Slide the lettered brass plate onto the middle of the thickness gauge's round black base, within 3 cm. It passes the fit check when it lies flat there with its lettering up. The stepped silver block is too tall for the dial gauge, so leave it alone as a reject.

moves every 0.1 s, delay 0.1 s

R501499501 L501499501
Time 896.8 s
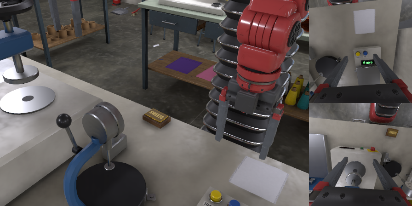C533 R441568451500600500581500442080e471497491 L547594358500600500581500442080e579521395

R501502501 L501501500
R501508501e499509497 L501508501e499509498
R501518501e499519498 L501518501e499519498
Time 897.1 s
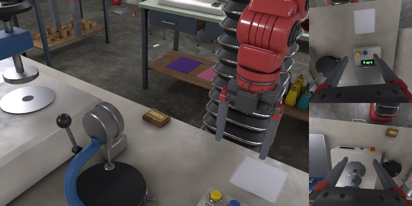C533 R441568451500600500581500442080e471497491 L547594358500600500581500442080e579521395

R501526501e499528498 L502527501e499528499
R501530501e499532498 L501530500e499531498
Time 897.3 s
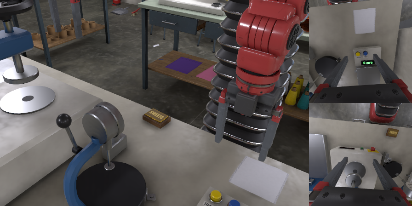C533 R441570451500600500581500442080e471499491 L547596358500600500581500442080e579523395

R501529501e499531498 L501528500e499530498
R501522501e499524498 L501521501e498523497
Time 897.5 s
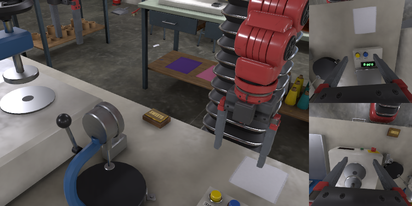C533 R441575451500600500581500442080e471503491 L547601358500600500581500442080e579527395

hold
hold
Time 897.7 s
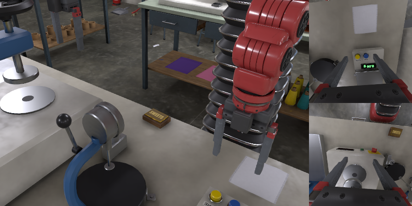C533 R441579451500600500581500442080e471508491 L547605358500600500581500442080e579532395

hold
hold
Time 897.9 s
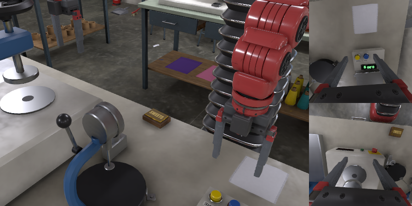C533 R441580451500600500581500442080e471509491 L547606358500600500581500442080e579533395

L501500501
hold
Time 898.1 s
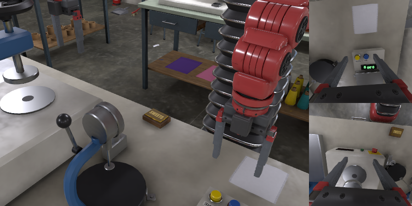C533 R441581451500600500581500442080e471509491 L547607358500600500581500442080e579533395

hold
L499499501501500503500
L497498502502501505500e507496495
L493497503504501510500e513497490
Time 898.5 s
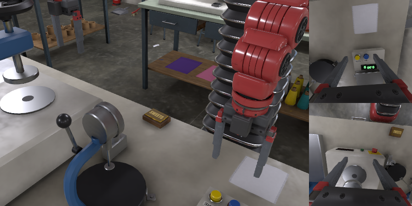C533 R441581451500600500581500442080e471509491 L547607358500600500581500442080e579533395

L489497504506502514500e518498489
L485496506508502518500e521501486
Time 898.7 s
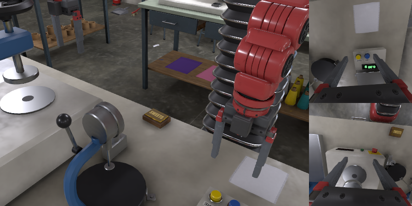C533 R441581451500600500581500442080e471509491 L546607358496600502581504442080e581533395

L483495507509503521500e523507486
L481494507509503524500e525514489
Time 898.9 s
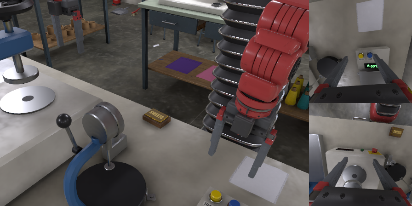C533 R441581451500600500581500442080e471509491 L544606358491599504580510441080e584533393

L481494508508504526500e526522493
L481494510506505527500e529522497
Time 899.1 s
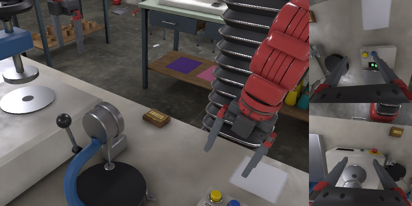C533 R441581451500600500581500442080e471509491 L542606359481598509578521441080e587534391

L480495512503505527500e527526504
L481497515500506527500e524533512
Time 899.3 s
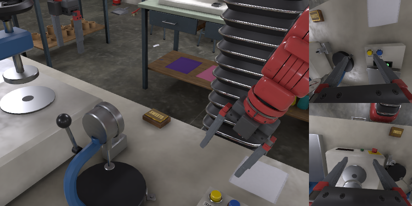C533 R441581451500600500581500442080e471509491 L538605360465593515571536440080e591538391

L479496518497506527500
R501499501 L479499522494508526500
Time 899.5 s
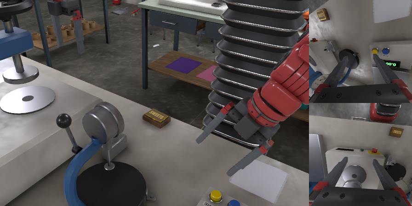C533 R441581451500600500581500442080e471509491 L535604362453587517564546439080e595541392

L478499524491508525500
L479504528488509523500
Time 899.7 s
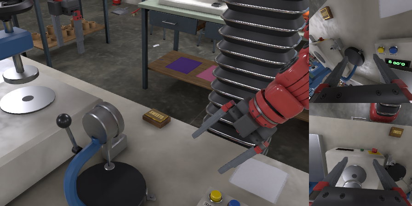C533 R441581451500600500581500442080e471509491 L533604364445582517558552437080e597548396

L479507531486510521500
L480511536484511519500
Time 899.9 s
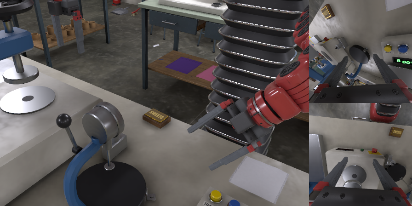C533 R441581451500600500581500442080e471509491 L529604368436575516548555432080e596556403

L482514539482512516500
L483517542481513514500
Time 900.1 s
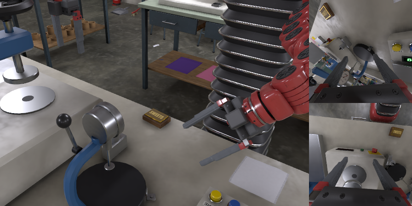C533 R441581451500600500581500442080e471509491 L525606374427567514536554424080e592562411

L485519544481515511500
L486520547481517509500
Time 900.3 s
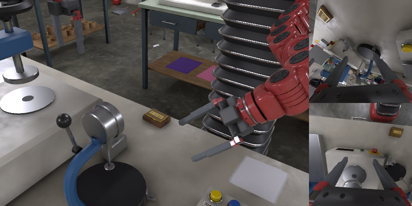C533 R441581451500600500581500442080e471509491 L522608379423562512527549417080e588567419

L488520548481518507500
L488520548481519506500e492525535
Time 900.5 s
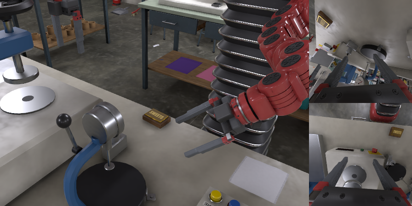C533 R441581451500600500581500442080e471509491 L520611386421560512517542411080e586571426

L490519548482520506500
L491519548483521505500
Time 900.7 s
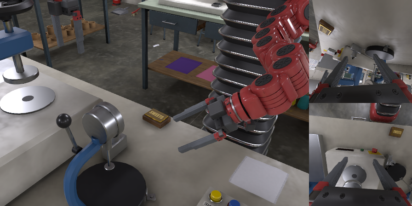C533 R441581451500600500581500442080e471509491 L518614393420558514508533406080e584575432

L492517547484522504500
L494517546486523503500
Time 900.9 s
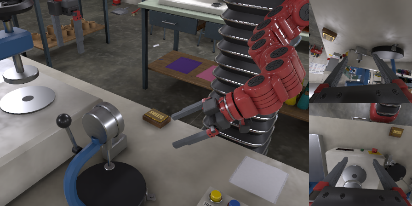C533 R441581451500600500581500442080e471509491 L517617400420557517497524403080e584578436

L495515546487524502500
L498514545489525501500
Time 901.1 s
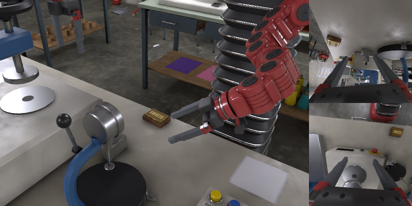C533 R441581451500600500581500442080e471509491 L516620407421558522485516402080e583580439

L500512544490526500500
L502510543491526500500
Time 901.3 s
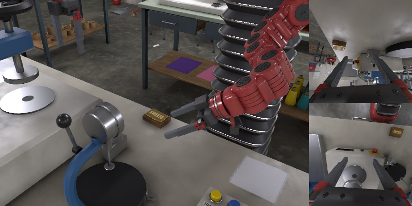C533 R441581451500600500581500442080e471509491 L515622412423558526476511404080e583582441

L503508541492526499500
L505507538494524498500
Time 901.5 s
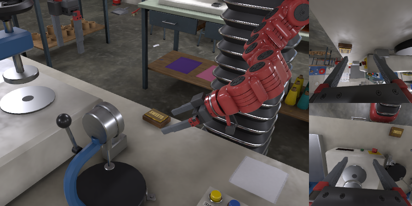C533 R441581451500600500581500442080e471509491 L515624420428560535460505408080e582582442

L505505533495522498500e498503494
L505504526496518498500e502505492
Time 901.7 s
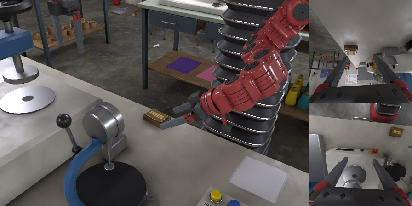C533 R441581451500600500581500442080e471509491 L515626426433562541449502414080e582583442

L504502519497513498500e505507490
L503500511498508499500
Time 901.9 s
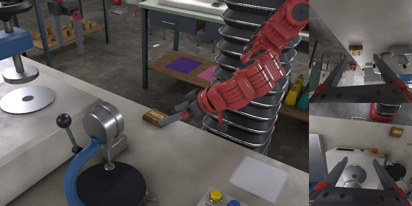C533 R441581451500600500581500442080e471509491 L516626431439564546440501420080e581583442

L502499507499505499500
hold
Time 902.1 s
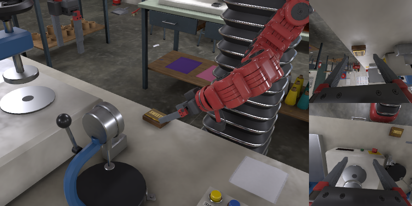C533 R441581451500600500581500442080e471509491 L516627433442565549436500423080e582584441

hold
hold
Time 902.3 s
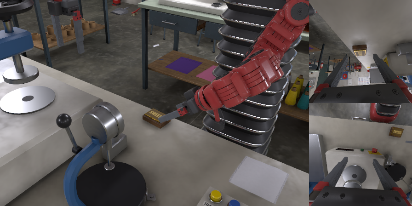C533 R441581451500600500581500442080e471509491 L516627433443566550434500425080e582584440

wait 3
L502498501
Le504502497
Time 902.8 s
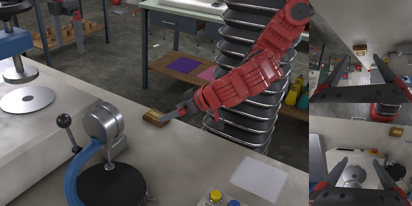C533 R441581451500600500581500442080e471509491 L516627434444566550434500425080e582584440

hold
hold
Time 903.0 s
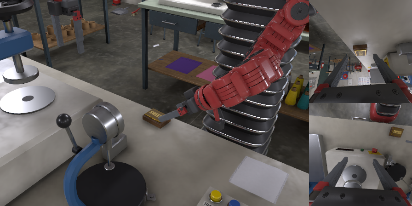C533 R441581451500600500581500442080e471509491 L516627434443566550434500425080e583585440

hold
hold
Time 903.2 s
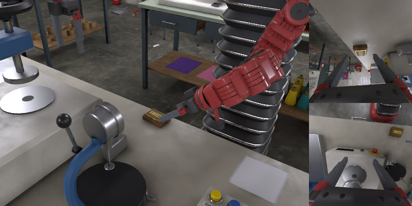C533 R441581451500600500581500442080e471509491 L517627434444566550434500425080e583585440

hold
L498503503
L494507506
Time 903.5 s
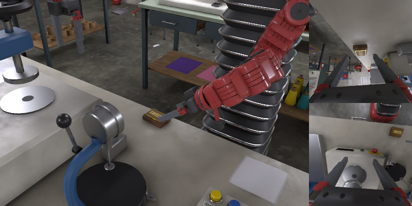C533 R441581451500600500581500442080e471509491 L516627434443566550434500425080e583585440

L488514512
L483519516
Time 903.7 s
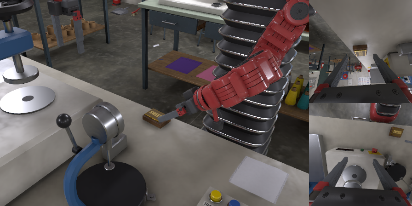C533 R441581451500600500581500442080e471509491 L515628434443566550434500425080e583585440

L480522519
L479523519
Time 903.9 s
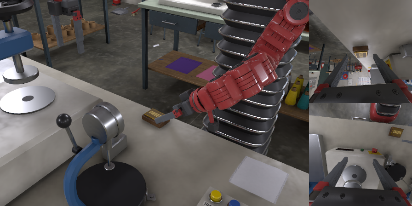C533 R441581451500600500581500442080e471509491 L513631437444566550434501425080e582586441

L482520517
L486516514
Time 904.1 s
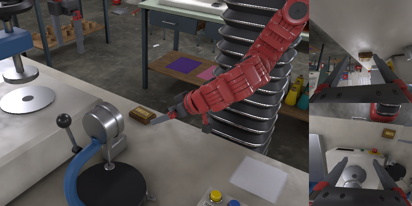C533 R441581451500600500581500442080e471509491 L509635440444566550434501425080e581587442

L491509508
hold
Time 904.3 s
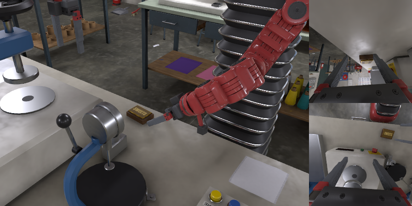C533 R441581451500600500581500442080e471509491 L507637442444566550434501425080e579588443

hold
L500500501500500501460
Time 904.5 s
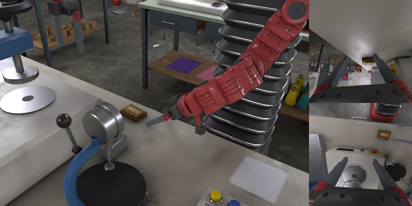C533 R441581451500600500581500442080e471509491 L506638442444566550434501425080e579588444

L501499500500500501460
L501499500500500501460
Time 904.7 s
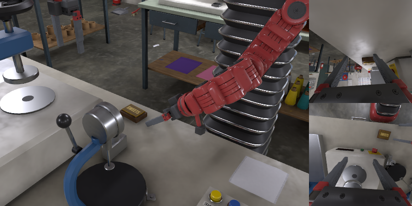C533 R441581451500600500581500442080e471509491 L506638443443566550434500425072e579588444

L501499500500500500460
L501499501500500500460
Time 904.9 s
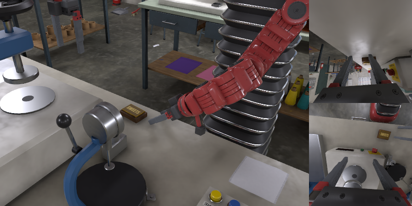C533 R441581451500600500581500442080e471509491 L506638442443565550434500425043e579588444

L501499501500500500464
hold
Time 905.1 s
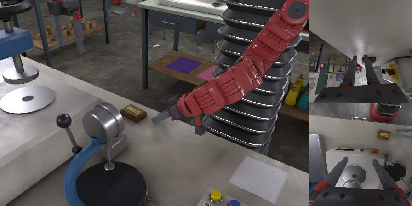C533 R441581451500600500581500442080e471509491 L506638442443565550434500425022e579588444

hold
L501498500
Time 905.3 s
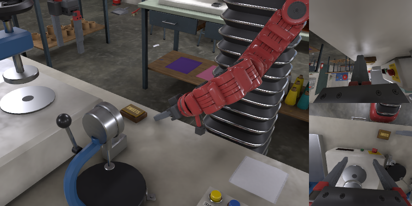C533 R441581451500600500581500442080e471509491 L506638443443565550434500425000e579588444

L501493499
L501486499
